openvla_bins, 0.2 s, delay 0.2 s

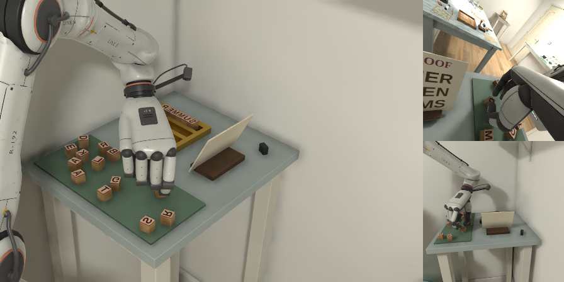R -112 98 1174, -4 86 50, 29 49 -82, 8, tips 25 45 155, 25 88 157, 9 62 105, -14 57 94, -31 56 85. Camera 769, 6 -83 -55

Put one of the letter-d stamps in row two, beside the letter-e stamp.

128 128 128 128 128 128 14 128 129 128 128 127 128 128 128 128 128 128 128 128 128 128
